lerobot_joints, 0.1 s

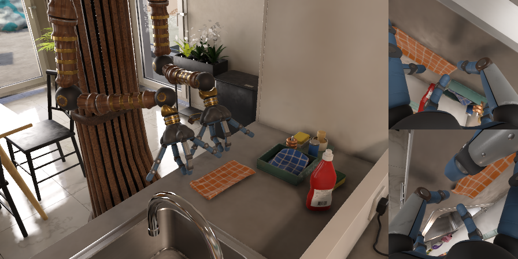R joints -52 -13 31 112 -18 -78 50, 577 -214 961, 50 -23 -84, 75 -37 55, 31, tips 0 -25 179, 145 0 158, 0 25 179, -144 0 160. L joints -10 -5 -13 105 1 -68 -3, 604 1 961, 49 -24 -84, -76 36 -55, 31, tips 0 25 179, 145 0 159, 0 -25 179, -146 0 158. Torso joints 632. Base. Camera 1223 -991 1686, -54 69 -48, 80 60 -3
{"right_j1.pos": -52.4, "right_j2.pos": -13.5, "right_j3.pos": 30.5, "right_j4.pos": 111.8, "right_j5.pos": -18.3, "right_j6.pos": -77.9, "right_j7.pos": 50.0, "right_grip.pos": 16, "right_thumb_x.pos": 0.0, "right_thumb_y.pos": -25.0, "right_thumb_z.pos": 179.2, "right_index_x.pos": 145.4, "right_index_y.pos": 0.0, "right_index_z.pos": 157.9, "right_middle_x.pos": -0.1, "right_middle_y.pos": 25.1, "right_middle_z.pos": 179.2, "right_ring_x.pos": -143.6, "right_ring_y.pos": 0.0, "right_ring_z.pos": 159.8, "left_j1.pos": -10.2, "left_j2.pos": -4.6, "left_j3.pos": -13.1, "left_j4.pos": 105.4, "left_j5.pos": 0.5, "left_j6.pos": -67.8, "left_j7.pos": -2.7, "left_grip.pos": 16, "left_thumb_x.pos": 0.0, "left_thumb_y.pos": 25.3, "left_thumb_z.pos": 179.1, "left_index_x.pos": 144.9, "left_index_y.pos": -0.3, "left_index_z.pos": 158.6, "left_middle_x.pos": 0.3, "left_middle_y.pos": -25.2, "left_middle_z.pos": 179.1, "left_ring_x.pos": -145.9, "left_ring_y.pos": -0.1, "left_ring_z.pos": 157.7, "t1.pos": 631.8, "forward.pos": 0.0, "left.pos": 0.0, "turn_left.pos": 0.0}

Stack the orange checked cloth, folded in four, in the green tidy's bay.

{"right_j1.pos": -52.1, "right_j2.pos": -14.1, "right_j3.pos": 29.8, "right_j4.pos": 114.8, "right_j5.pos": -18.1, "right_j6.pos": -80.5, "right_j7.pos": 49.8, "right_grip.pos": 15, "right_thumb_x.pos": 0.0, "right_thumb_y.pos": -24.8, "right_thumb_z.pos": 179.1, "right_index_x.pos": 145.8, "right_index_y.pos": 0.0, "right_index_z.pos": 157.6, "right_middle_x.pos": -0.2, "right_middle_y.pos": 25.9, "right_middle_z.pos": 179.0, "right_ring_x.pos": -147.0, "right_ring_y.pos": 0.0, "right_ring_z.pos": 156.4, "left_j1.pos": -10.3, "left_j2.pos": -5.3, "left_j3.pos": -13.1, "left_j4.pos": 108.5, "left_j5.pos": 0.3, "left_j6.pos": -70.3, "left_j7.pos": -2.7, "left_grip.pos": 16, "left_thumb_x.pos": 0.0, "left_thumb_y.pos": 25.1, "left_thumb_z.pos": 179.0, "left_index_x.pos": 145.4, "left_index_y.pos": -0.3, "left_index_z.pos": 158.3, "left_middle_x.pos": 0.4, "left_middle_y.pos": -25.1, "left_middle_z.pos": 179.1, "left_ring_x.pos": -146.2, "left_ring_y.pos": -0.1, "left_ring_z.pos": 157.6, "t1.pos": 631.7, "forward.pos": 0.1, "left.pos": 0.0, "turn_left.pos": 0.0}
